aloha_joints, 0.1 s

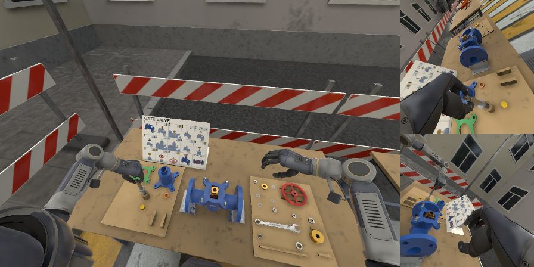R joints 70 40 -63 89 95 -79 -66, 475 -200 1048, 18 42 -89, 34 82 45, 40, tips 15 19 125, 21 74 126, 4 75 125, -12 75 122, -27 77 109. L joints 82 44 -75 74 80 -85 -86, 412 361 903, 0 0 -100, -34 94 0, 3, tips 15 -33 124, 16 -58 125, 6 -44 65, -10 -41 57, -22 -41 52. Torso joints 700. Base. Camera 114 14 1564, 70 12 -70, 17 -99 0
[1.427, 0.775, -1.310, 1.295, 1.390, -1.485, -1.497, 0.03, 0.015, -0.033, 0.124, 0.016, -0.058, 0.125, 0.006, -0.044, 0.065, -0.010, -0.041, 0.057, -0.022, -0.041, 0.052, 1.220, 0.697, -1.107, 1.553, 1.665, -1.377, -1.157, 0.42, 0.015, 0.019, 0.125, 0.021, 0.074, 0.126, 0.004, 0.075, 0.125, -0.012, 0.075, 0.122, -0.027, 0.077, 0.109, 0.700, 0.000, 0.000, 0.000]

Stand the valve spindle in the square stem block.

[1.430, 0.800, -1.288, 1.343, 1.404, -1.524, -1.450, 0.00, 0.017, -0.051, 0.117, 0.019, -0.040, 0.118, 0.006, -0.045, 0.062, -0.010, -0.041, 0.058, -0.021, -0.042, 0.050, 1.220, 0.696, -1.107, 1.553, 1.665, -1.377, -1.158, 0.42, 0.015, 0.019, 0.125, 0.021, 0.074, 0.126, 0.004, 0.075, 0.125, -0.012, 0.075, 0.122, -0.028, 0.077, 0.109, 0.700, 0.000, 0.000, 0.000]
